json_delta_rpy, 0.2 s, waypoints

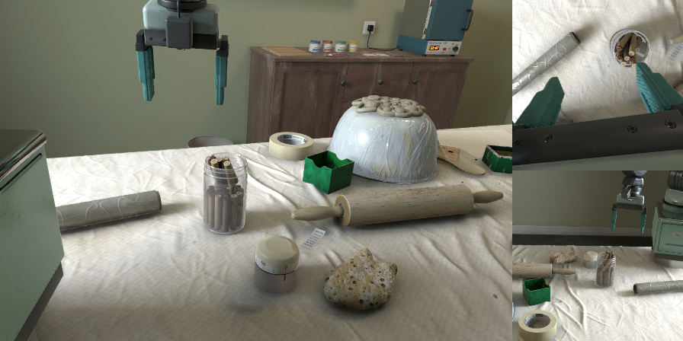R 226 307 239, -1 15 -99, 100 -3 -1, 94. Camera 281 -269 384, 9 90 -43, 100 -8 6

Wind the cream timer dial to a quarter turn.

{"arm": {"position": {"x": 16.2, "y": -17.9, "z": -4.0}, "rotation": {"roll": 0.6, "pitch": -4.2, "yaw": 11.0}}}
